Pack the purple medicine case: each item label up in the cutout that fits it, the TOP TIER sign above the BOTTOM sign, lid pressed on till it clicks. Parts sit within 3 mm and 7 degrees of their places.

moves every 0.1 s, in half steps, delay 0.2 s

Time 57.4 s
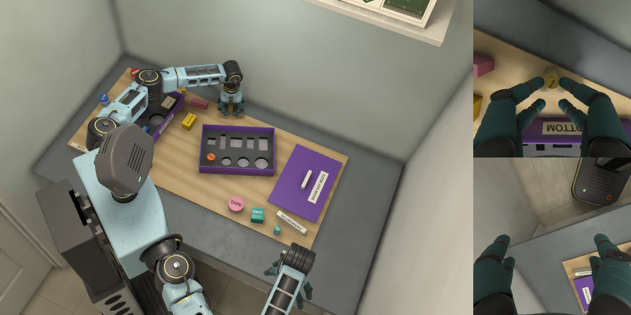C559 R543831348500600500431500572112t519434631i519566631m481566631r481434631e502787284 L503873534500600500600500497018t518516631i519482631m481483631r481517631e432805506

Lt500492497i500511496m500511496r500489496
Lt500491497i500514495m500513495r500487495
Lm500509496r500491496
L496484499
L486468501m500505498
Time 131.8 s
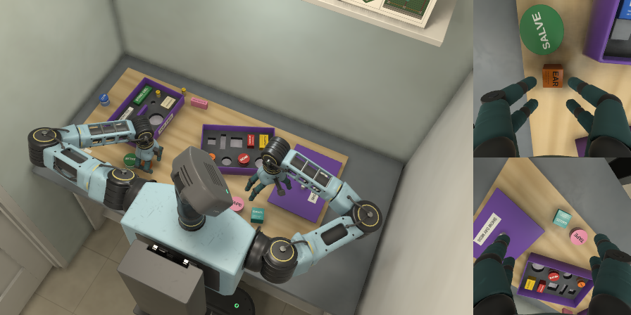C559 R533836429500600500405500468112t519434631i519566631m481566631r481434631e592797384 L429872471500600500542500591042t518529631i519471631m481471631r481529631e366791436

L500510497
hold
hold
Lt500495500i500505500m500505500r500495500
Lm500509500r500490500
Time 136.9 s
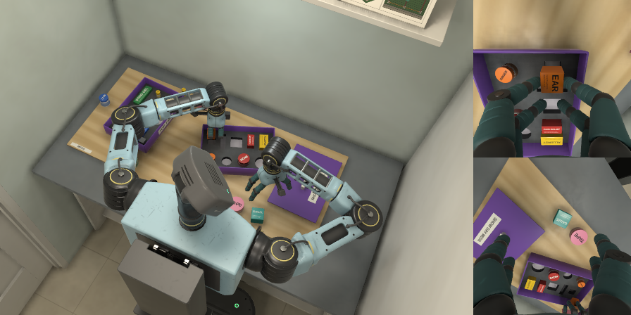C559 R533836429500600500405500468112t519434631i519566631m481566631r481434631e592797384 L489861500500600500504500600026t518521631i519478631m481484630r481515630e419805468

L499540499t500494498i500509498m500504499r500496499
L500534497t500494498i500511497m500506498r500494498
L499528499t500492498i500514496m500508498r500492498
L499524499
L499522499i500512496m500503499r500497499
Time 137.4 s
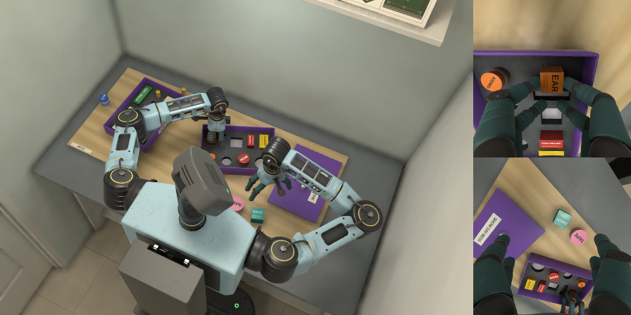C559 R533836429500600500405500468112t519434631i519566631m481566631r481434631e592797384 L489870500499600499504501600025t518521631i519479631m481486629r481514629e421808467

L500516497t500494498i500509497m500498500r500502500
L500510497t500496499i500507498m500495502r500505502
Lt500497499i500506498m500494502r500506502
Lt500498500i500505499m500494502r500506502
Li500504499
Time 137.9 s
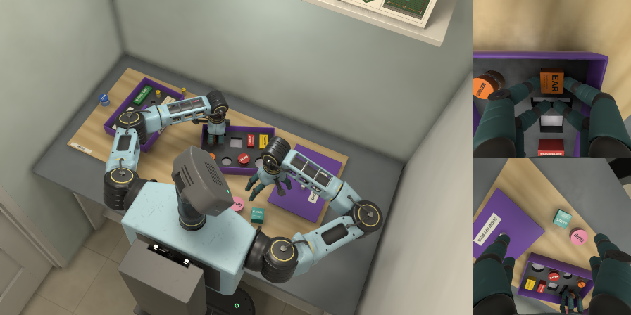C559 R533836429500600500405500468112t519434631i519566631m481566631r481434631e592797384 L489874501499600499504501600025t518520631i519479631m481491628r481509628e421810467

Lt500496499i500507498m500499500r500501500
Lt500494498i500508497m500503499r500497499
Lt500497499i500504499m500502499r500498499
Lt500501500i500499500m500499500r500501500
Lt500503500i500498500m500496500r500504500
Lt500505500i500496500m500494501r500506501
Lt500506500i500494500m500491501r500509501
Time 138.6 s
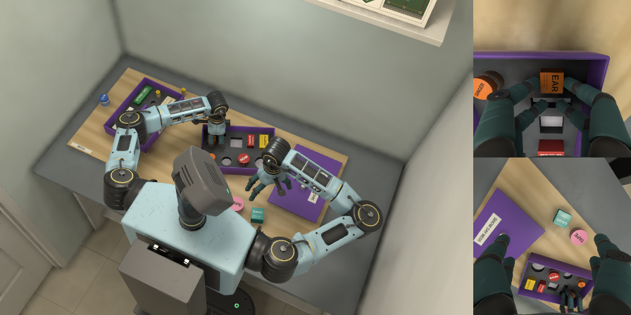C559 R533836429500600500405500468112t519434631i519566631m481566631r481434631e592797384 L489874500500600499504501600028t518522631i519478631m481486629r481514629e421810467

Lt500503500i500496500m500491501r500509501
Li500498500m500493501r500507501
hold
L499490499r500503501
L499474499
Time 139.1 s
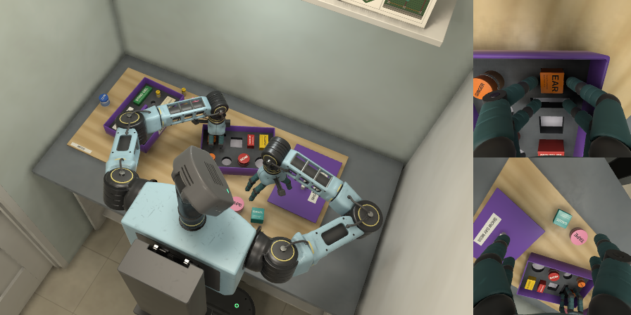C559 R533836429500600500405500468112t519434631i519566631m481566631r481434631e592797384 L489874500500600499504501600038t518527631i519473631m481475630r481524630e421810467

L490454496500498500500m500499500
L474432490500494500500
L445424481499490501500
L412424473497484500500
L385434464494478500500t500508500i500492500m500491500r500508500
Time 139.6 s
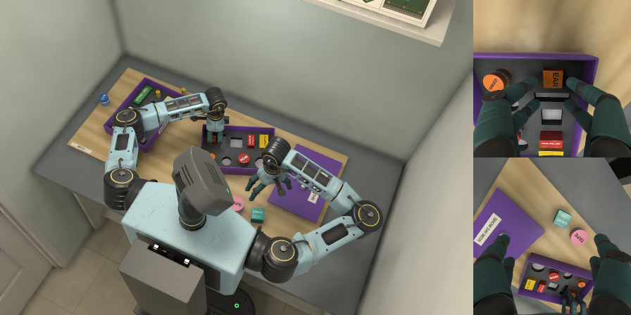C559 R533836429500600500405500468112t519434631i519566631m481566631r481434631e592797384 L488869500500600499503501600038t518527631i519473631m481474631r481526631e419808467

L367448460493474499500
L359462457493472499500
L354474456492472500500r500504500
L353482455492472500500
L351490453492472500500
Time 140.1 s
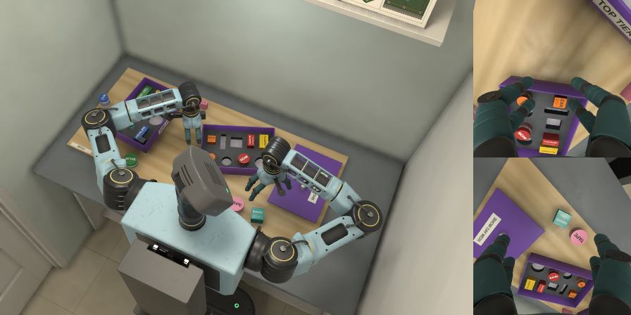C559 R533836429500600500405500468112t519434631i519566631m481566631r481434631e592797383 L465856494501600497488503599052t518534631i519466631m481466631r481533631e398803463

L350496452492472500500
L350502452493472499500
L353512452493470499500
L354520453493470499500
L361534454493472499500
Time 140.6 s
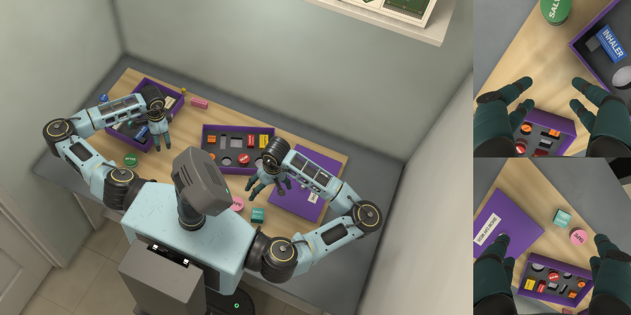C559 R533836429500600500405500468112t519434631i519566631m481566631r481434631e592797384 L436855485503600493469508595053t518534631i519465631m481465631r481535631e374796447

L373550459494476500500
L399558466496482499500
L434558478497488500500
L464546487
hold
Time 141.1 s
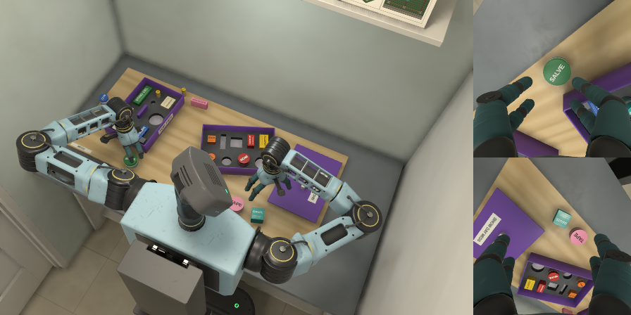C559 R533836429500600500405500468112t519434631i519566631m481566631r481434631e592797384 L412863478506599490454512588053t518534631i519465631m481465631r481535631e362785429

hold
hold
L500500497
hold
hold
hold
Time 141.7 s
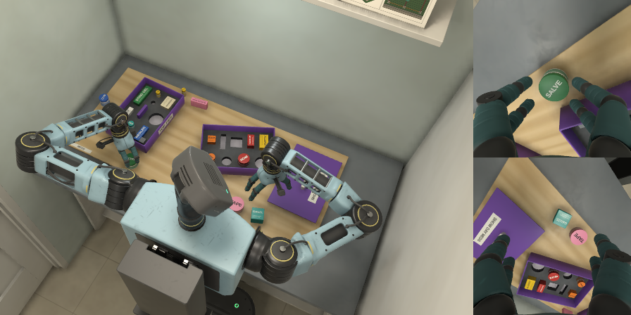C559 R533836429500600500405500468112t519434631i519566631m481566631r481434631e592797384 L409868477506599489453512587053t518534631i519465631m481465631r481535631e361784427

L501498499
L504498498
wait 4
L500506497
L501514496
L503522497
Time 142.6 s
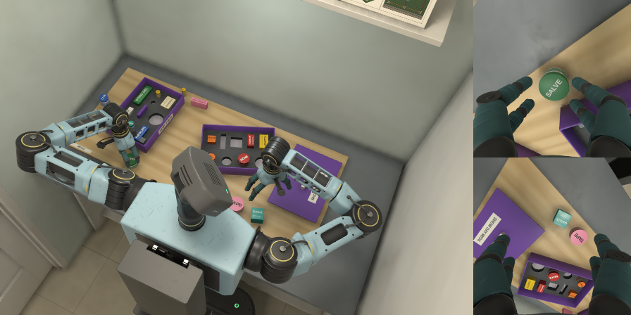C559 R533836429500600500405500468112t519434631i519566631m481566631r481434631e592797384 L409868477506599489453512587053t518534631i519465631m481465631r481535631e361784428

L503526497
L501522499
L501518496
hold
hold
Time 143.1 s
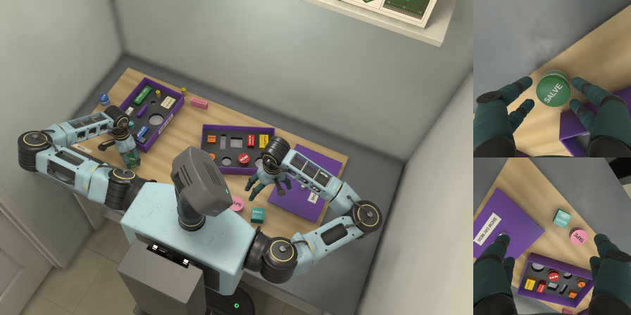C559 R533836429500600500405500468112t519434631i519566631m481566631r481434631e592797384 L409873477506599489453512587053t518534631i519465631m481465631r481535631e362785429

hold
Lt500494501i500506500m500506501r500494500
Lt500498500i500503499m500503500r500497499
Lt500495499i500509498m500508499r500491498
Lt500495500i500505500m500505500r500495500
Lt500495500i500504500m500505500r500496500
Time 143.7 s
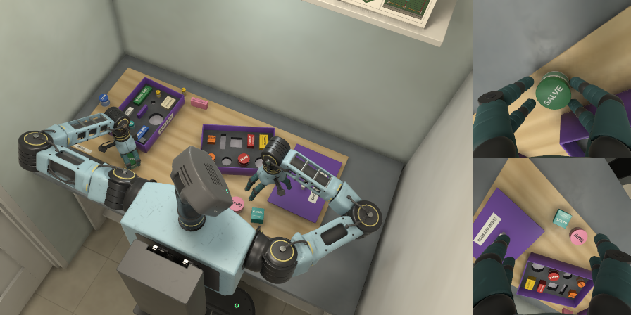C559 R533836429500600500405500468112t519434631i519566631m481566631r481434631e592797384 L409874477506599489453512587047t518531631i519468631m481468631r481532631e362786429

Lt500496501i500504501m500504501r500496501
Lt500499500i500502500m500503500r500497500
Lt500496498i500508498m500507498r500493498
Lt500493498i500512497m500512497r500488497
Lt500493498i500512497m500512497
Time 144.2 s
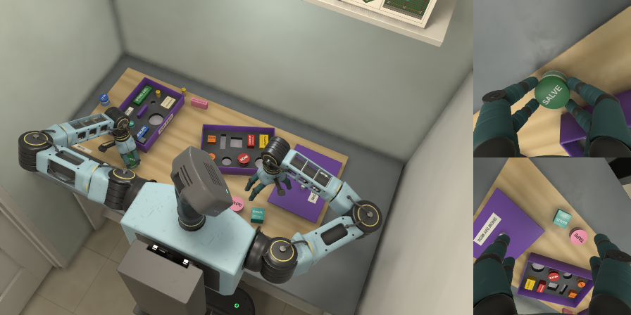C559 R533836429500600500405500468112t519434631i519566631m481566631r481434631e592797384 L409874477506599489453512587037t518527631i519473631m481473631r481527631e362785429

L501496499
L501482499
L507464498r500488497
L531436498500504500500
L561416498500506500500
L595412499500512500500
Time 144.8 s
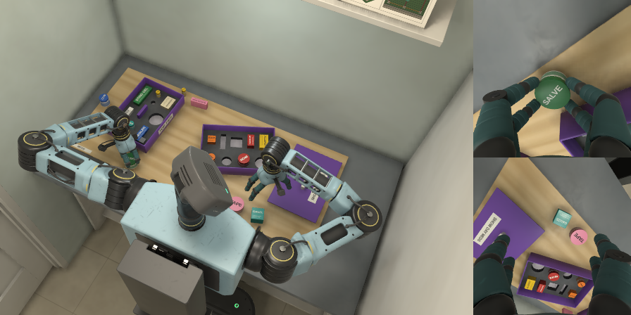C559 R533836429500600500405500468112t519434631i519566631m481566631r481434631e592797384 L410872477506599489453512587034t519525630i519475631m481475631r481526631e362785429

L619418499500514500500
L636432498500518500500
L644442497500518500500e561552594
L649452498500518500500e578552602
L650460497501518499500e594546602
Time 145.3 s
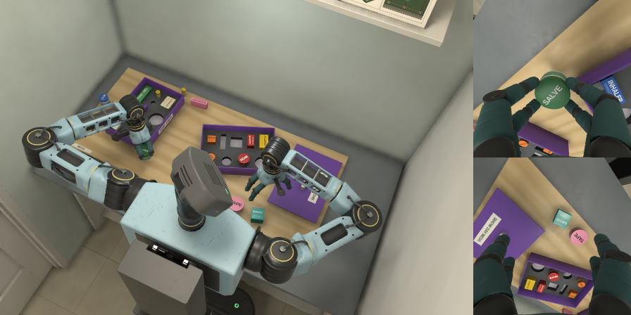C559 R533836429500600500405500468112t519434631i519566631m481566631r481434631e592797384 L427857477505599489459512590034t519525630i519475631m481475631r481526631e365789436

L653466497501520499500e606538600
L654472495501520499500
L656476497501520499500
L656480497503520500500
L656484497501520499500
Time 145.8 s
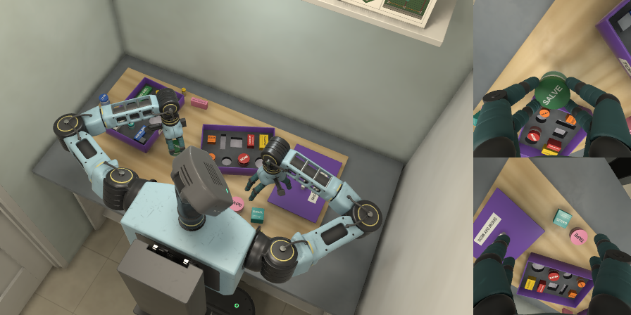C559 R533836429500600500405500468112t519434631i519566631m481566631r481434631e592797384 L456849477503599489471512595034t519525630i519475631m481475631r481526631e383798455

L656488497501520499500
L656494497501520499500
L656498497501520499500
L656502497501520499500
L656508497503518497500
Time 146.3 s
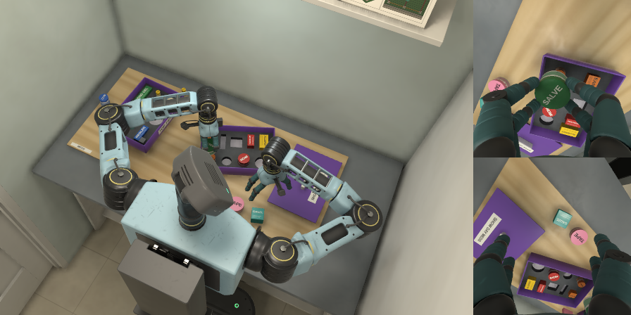C559 R533836429500600500405500468112t519434631i519566631m481566631r481434631e592797384 L486846477501599489484512598034t519525630i519475631m481475631r481526631e411802467

L654516498503518497500
L651526498503518497500
L637540499504518498500
L616552499503516497500
L578558500
